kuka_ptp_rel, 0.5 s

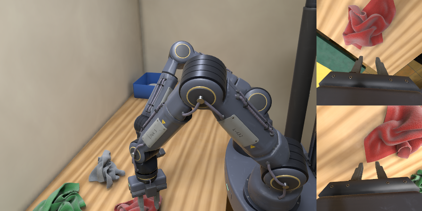R joints -1 57 19 97 -53 42 -87, 483 -58 81, 4 6 -100, 60 80 8, 36. L joints -5 38 2 110 -35 39 -29, 436 164 136, 0 0 -100, -89 -45 0, 38. Torso joints 575. Base. Camera 287 847 809, 13 -90 -41, -99 -12 -5

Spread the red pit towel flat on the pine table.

R: PTP_REL {A1 -0.13, A2 1.39, A3 -0.91, A4 -0.24, A5 -0.92, A6 -1.30, A7 0.66}
L: PTP_REL {A1 -8.66, A2 5.76, A3 -5.23, A4 1.88, A5 -2.13, A6 -6.68, A7 15.38}
L: GRIP(41.0)
